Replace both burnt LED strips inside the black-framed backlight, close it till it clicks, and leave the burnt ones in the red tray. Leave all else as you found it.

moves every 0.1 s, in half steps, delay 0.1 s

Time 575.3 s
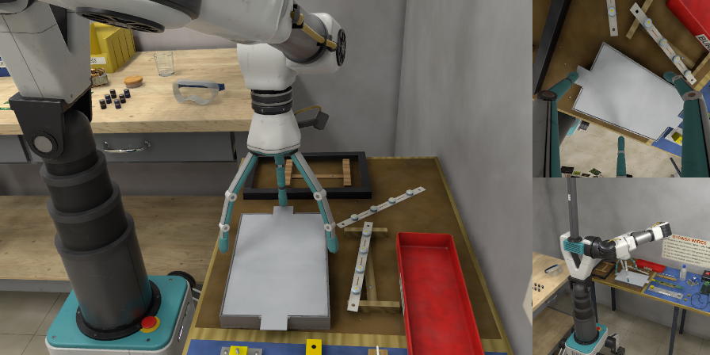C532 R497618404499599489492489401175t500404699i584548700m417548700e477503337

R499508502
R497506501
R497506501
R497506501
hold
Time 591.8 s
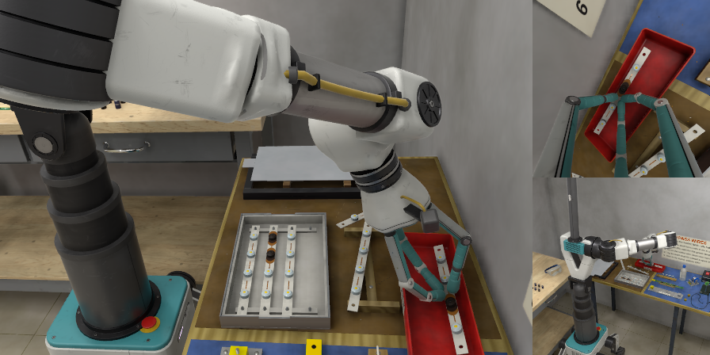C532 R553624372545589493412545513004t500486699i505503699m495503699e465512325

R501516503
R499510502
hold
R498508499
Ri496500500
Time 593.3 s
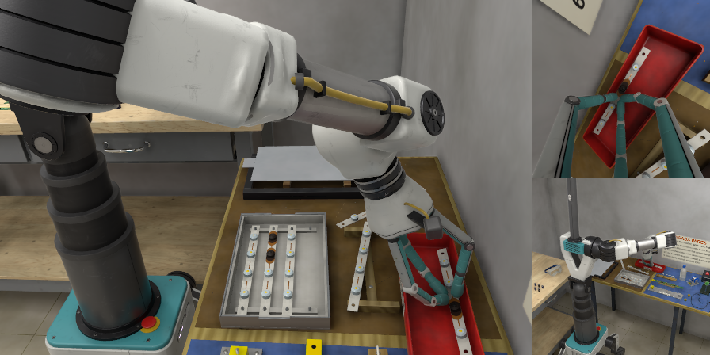C532 R554625373545589494412546513004t500485699i505502699m495502699e466512326

hold
hold
Rt500502500i501501500m499501500
Rt500499500i506505500m494504500
Ri509506501m491506501
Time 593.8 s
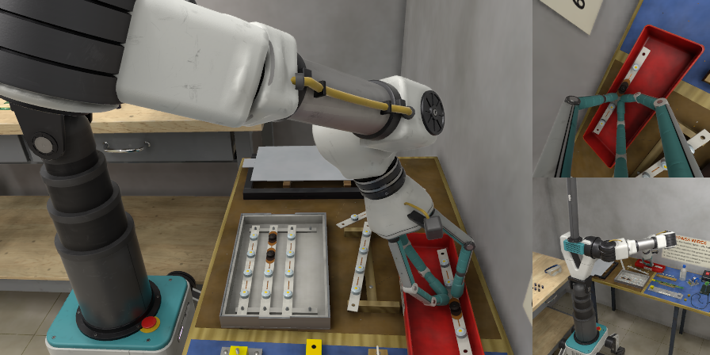C532 R554625373545589494412546513005t500486699i506503699m494503698e466512326

Rt500498500i509506501m491506501
Ri508506501m492506501
Ri507505501m494505501
Ri506505502m495505502
Rm495505502
Ri504505502
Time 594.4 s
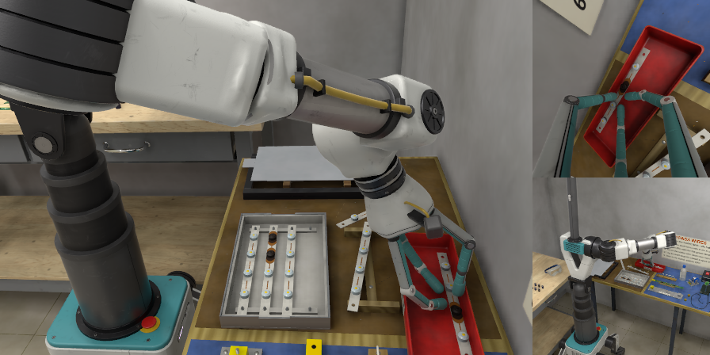C532 R554625373545589494412546513019t500484699i514507699m486507698e466512326

Ri504505502m496504502
hold
Ri504505503m496505503
R496500500
R491496501
R485476501i504505502
R480450503499500502500t500498500i505506501m495505501
R468424516501502509500i504505500m496504500
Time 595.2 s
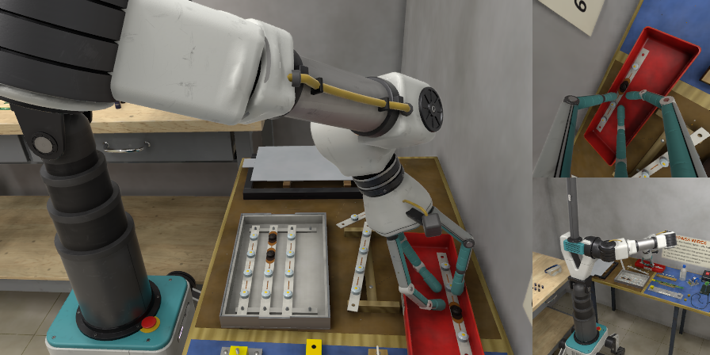C532 R553623372545589494412545513025t500484699i517511701m483511701e464511324

R455414530502506518500t500498500i500499499m501499499
R436430551506510530500i497496499m503497499e502462505
R422454565509512544500i497496499
R416476575511514551500
R415488579512516554500
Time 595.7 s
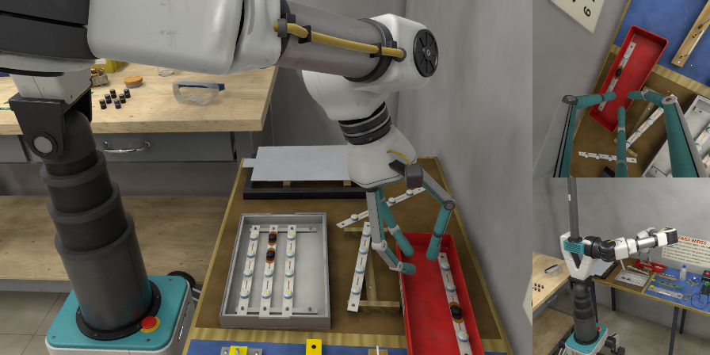C532 R540610380528596495406529519025t500481699i517510700m483510700e465504326

R427508569510514547500
R444530552508510535500
R465542530504506523500
R481540516
R492524505
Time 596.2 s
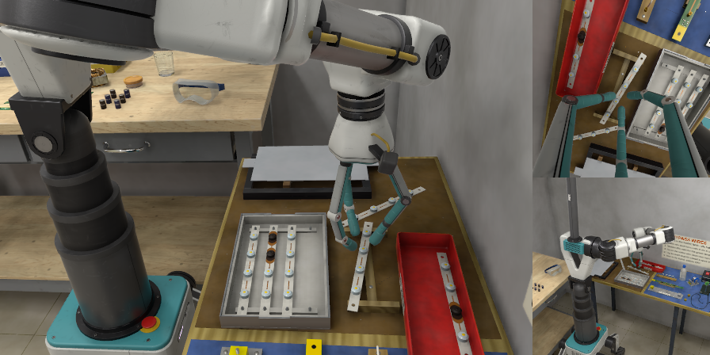C532 R527615392501600500404501528025t500481699i516510700m484510700e471508331

hold
hold
hold
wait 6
R501506503
R504514501
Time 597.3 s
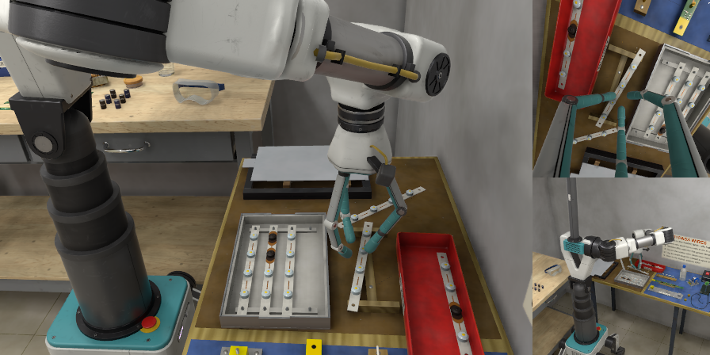C532 R526617392500600500404500528025t500481699i516510700m484510700e472509331

R504524501
R504526500
R502524501
R500518500e505506504
R499512502
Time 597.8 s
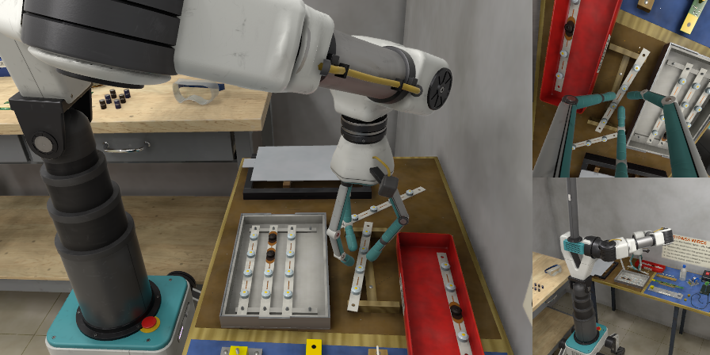C532 R527622392500600500404500528025t500481699i516510700m484510700e473512332

hold
hold
hold
R497496501t500502500i497498499m503498499
Rt500505500i495497499m505496499
Ri496497500m505497500
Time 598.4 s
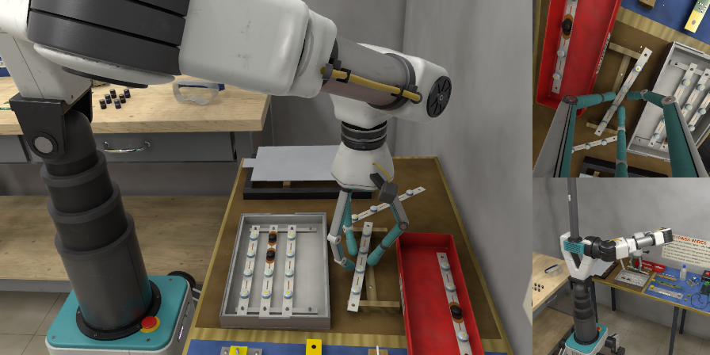C532 R527623392500600500404500528022t500483699i515509699m485509700e473511333

Rt500505500i497498500m504498500
Rt500499500i497498500m504497500
Ri496497500m505496500
hold
Ri496498500m506496499
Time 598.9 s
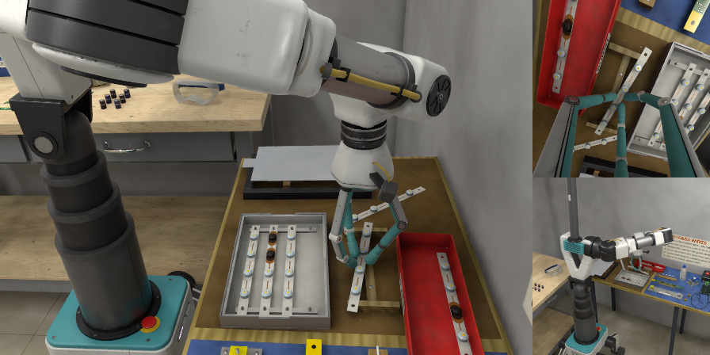C532 R527623392500600500404500528013t500483700i509505700m491506700e473511333

Ri495497500m506496499
Rm506496499
Ri495497500
Rt500504499i496498498m504497498
Ri495497497m505497497
Rt500506498m505496497
Rt500505499
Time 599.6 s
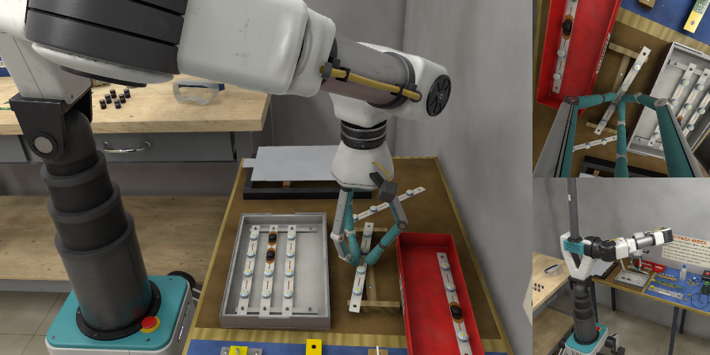C532 R527623392500600500404500528006t500484699i505503699m495503699e473511333

hold
hold
hold
R497492501
R497484501
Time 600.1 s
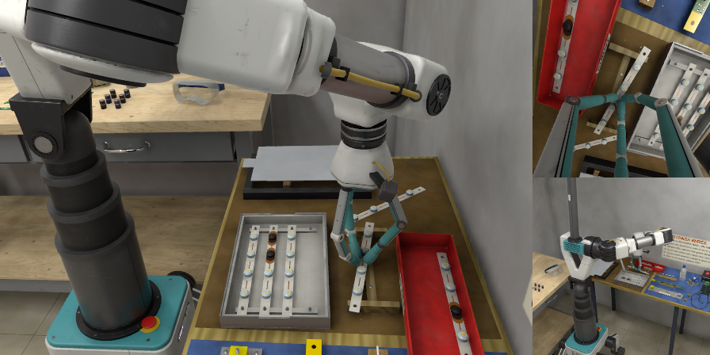C532 R527623392500600500404500528004t500486699i505503699m495503699e473511333

R499470502
R495460502501498498500
R473456505500492496500
R445458505500484494500
R414468506499476491500
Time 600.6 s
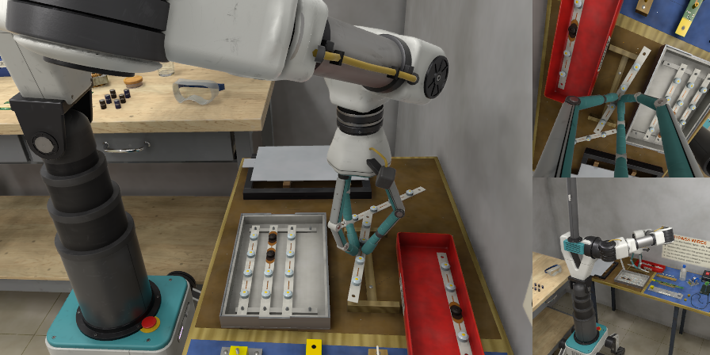C532 R524616392502600500403502525004t500486699i505502699m495502699e470508330

R395480506498472489500
R404504505497474490500e453496461
R428524505498480493500e470506476
R460536504e489510489
R482532504
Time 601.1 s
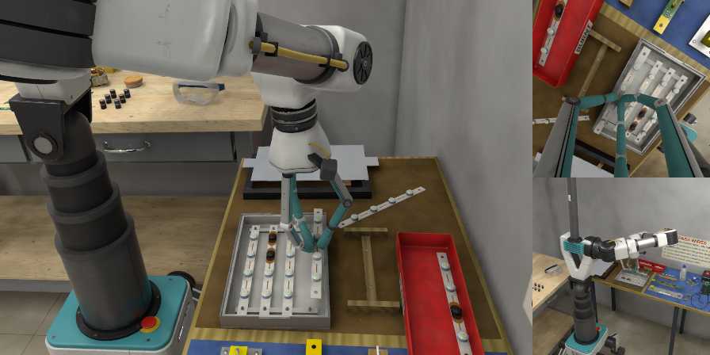C532 R508617393508600500401508509004t500486699i505502699m495502699e462507323

R492520504
R497510503
hold
hold
hold
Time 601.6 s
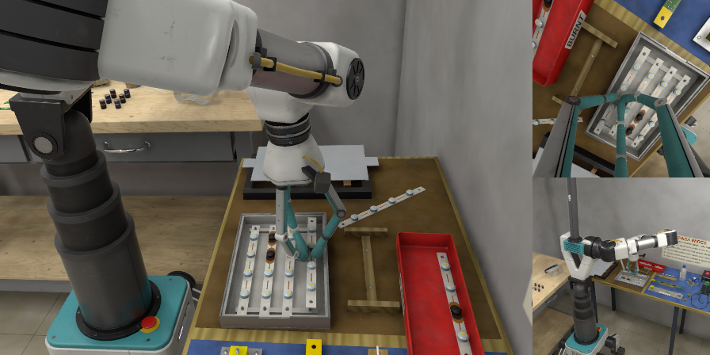C532 R507620393508600500401508508004t500486699i505502699m495502699e463508324

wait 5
R497500501
R497504503
R495508502499500497500
R494510504
R494510504
R497510503500498500500
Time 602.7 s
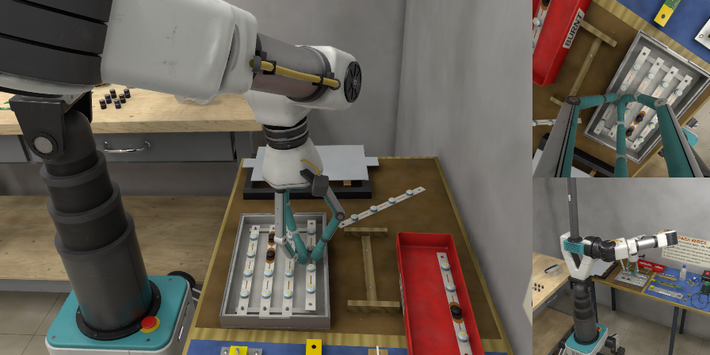C532 R506622393509600499401509508004t500486699i505502699m495502699e463509324

R497510503
R497508501
hold
hold
hold
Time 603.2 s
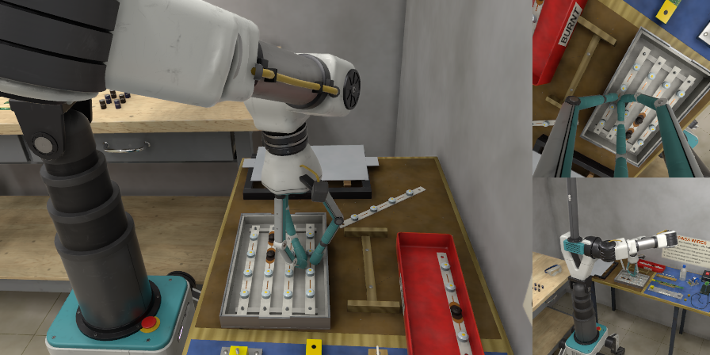C532 R506624393509600500401509507004t500486699i505502699m495502699e463510324

R499498502i496498499m505498499
Rt500501499i499500499m501500499
Rt500499500i505503500m495503500
Rt500498500i509506500m491506500
Rt500497501i508505501m491505501
hold
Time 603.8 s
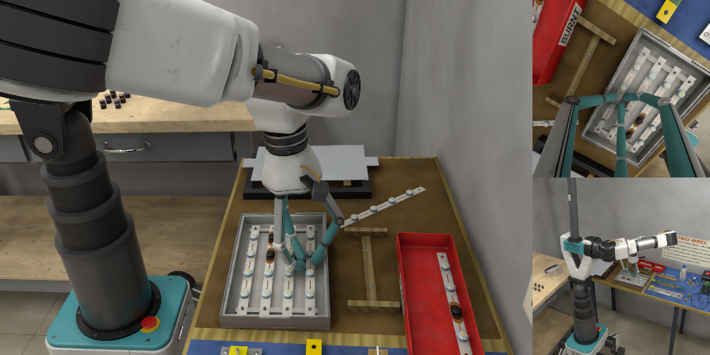C532 R506624393509600500401509507017t500484699i513507699m488507699e463510324

hold
hold
R497490501
R497480503t500499500i501501500m499501500
R488462504499500502500
R473450503499500504500
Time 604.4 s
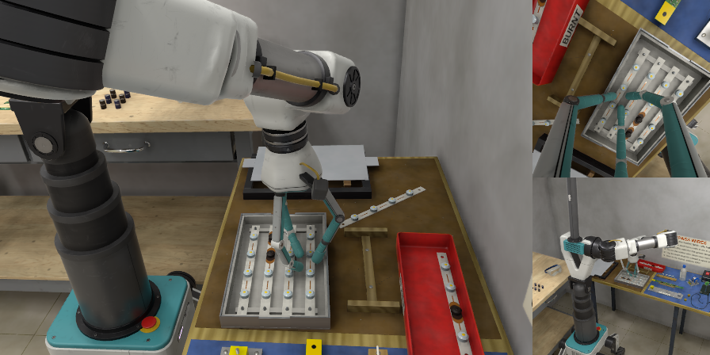C532 R506622393509600500401509507022t500482700i515509700m485509700e463509324

R447446504499500508500
R426454504500500513500e465482474
R423484505501500513500e476494485
R438514505500500511500
R464530504
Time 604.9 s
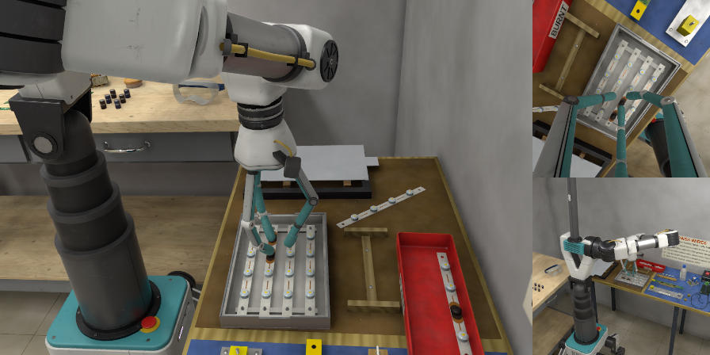C532 R493615394502600500400502507022t500482700i515509700m485509700e458506321

R482530502
R493518502
hold
hold
hold
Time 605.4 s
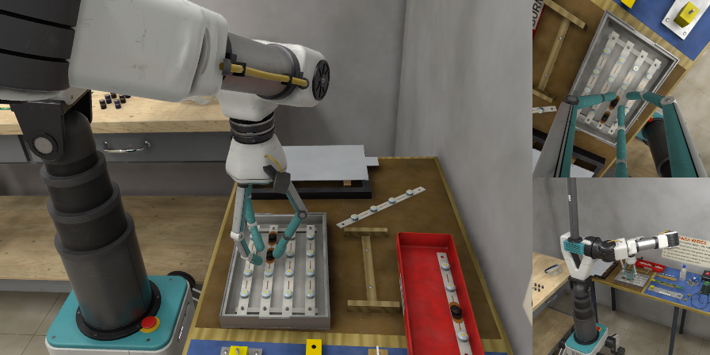C532 R491620394500600500400500507022t500482700i515509700m485509700e459508321

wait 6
R499504504
R499512504
R499518504
R499520502500502500500
R499518502
R499516502
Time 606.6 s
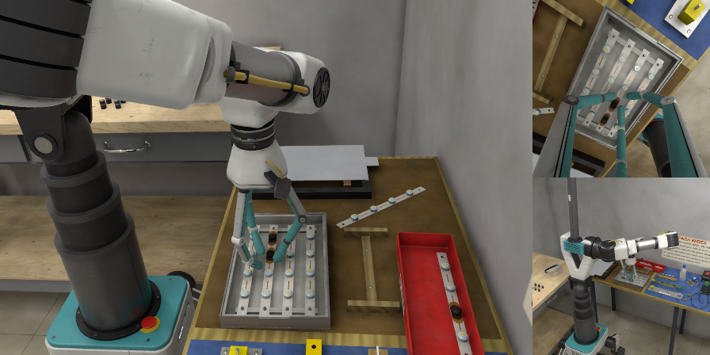C532 R491623394500600500400500508022t500482700i515509700m485509700e460510322

hold
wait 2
R497498501
hold
hold
Rt500506500i496497500m505497500
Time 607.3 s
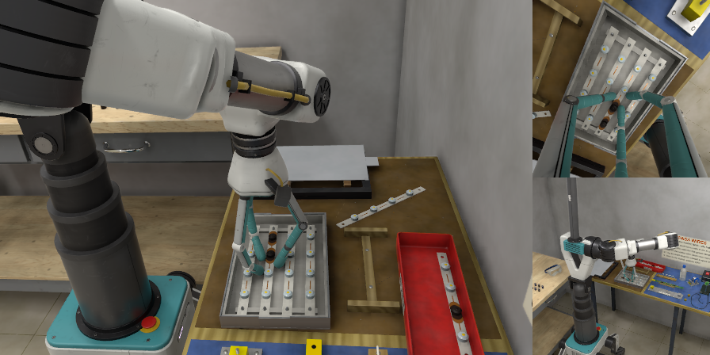C532 R491625394500600500400500508022t500482700i515509700m485509700e460511322

hold
Rt500501500i496497500m505497500
Ri495497500m505497500
Rm506496499
Ri495497499m506496499
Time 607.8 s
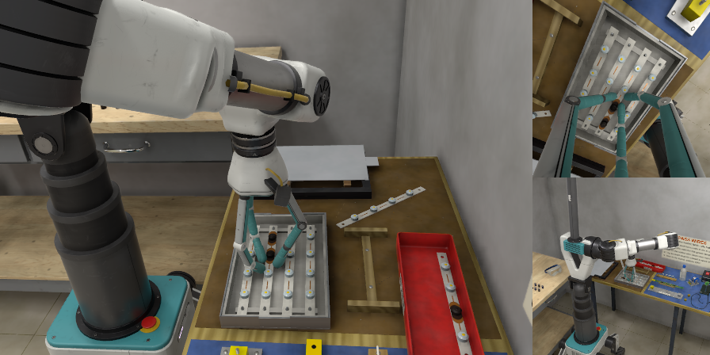C532 R491625394500600500400500508013t500483700i510506700m491506700e460511322

Ri494497499m506496499
hold
Ri496497500m505496500
Rt500504499i498498499m503497499
Rt500506498i496497498m505496497
Rt500507498i495496498m506496497
hold
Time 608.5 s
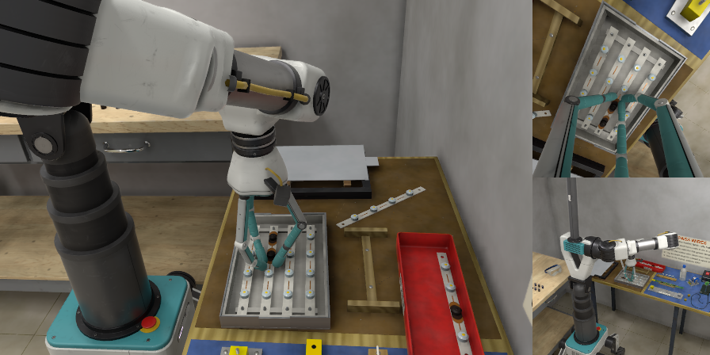C532 R491624394500600500400500508005t500486699i505504699m495504700e460511322

hold
hold
R499492502
R499482502
R499468502
R504456501
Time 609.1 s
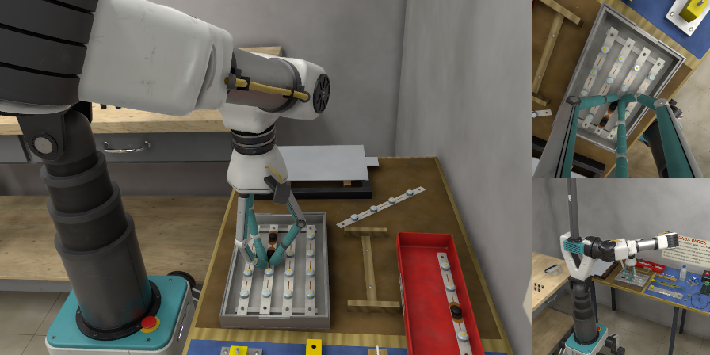C532 R491622394500600500400500508004t500487699i505503700m495503700e460510321

R519450494501500498500
R542448486500502496500e484474492
R573460472499502491500
R597474464499504487500
R612486459497504484500
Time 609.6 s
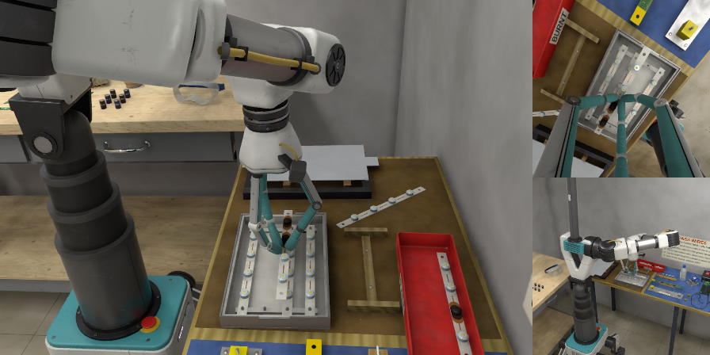C532 R501614390505600500401505509004t500487699i505503700m495503700e457505320

R617490456498504482500
R617492454498504482500e512498509
R617492456498504482500
R617492454496506482500
R617492456496506482500
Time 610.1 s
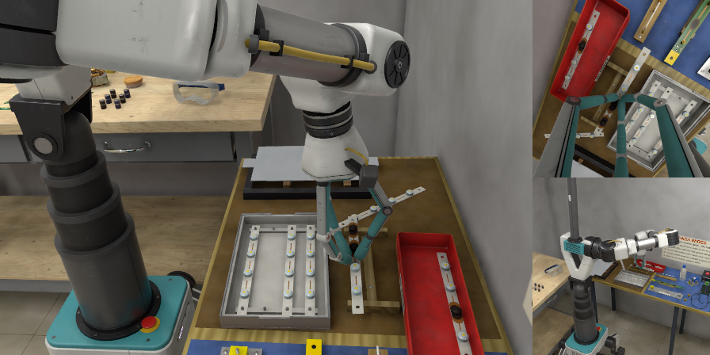C532 R527612380516599498402516512004t500487699i505503700m495503700e460505322

R607492459497504484500
R594492467499504487500
R567494474498502489500
R547494483499502491500
R524496492
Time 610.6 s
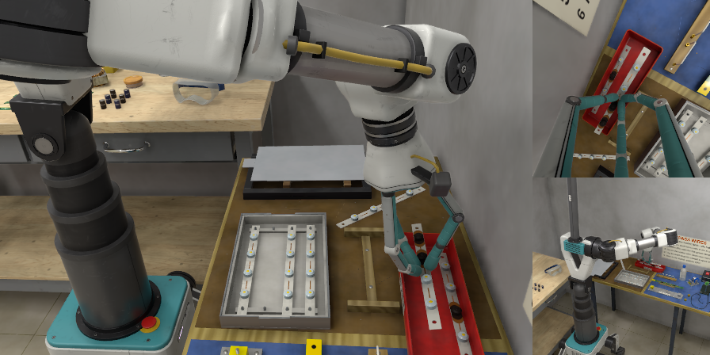C532 R546611373525597497404525515004t500487699i505503700m495503700e463507324

hold
R502498501499500497500
hold
hold
hold
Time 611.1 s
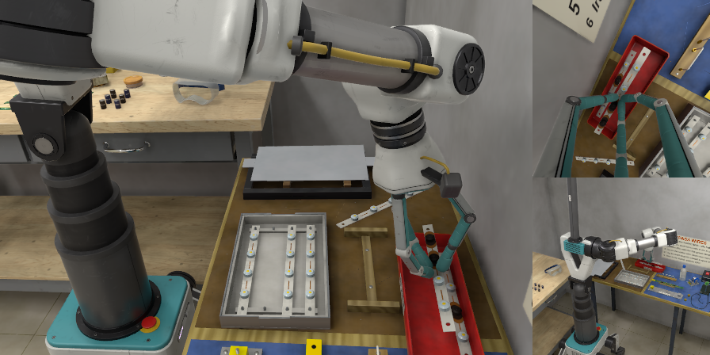C532 R548611372526596496405526515004t500487699i505503700m495503700e464507324

R499506502e503500503
R499518502
R503538503
R506552502
R508552501
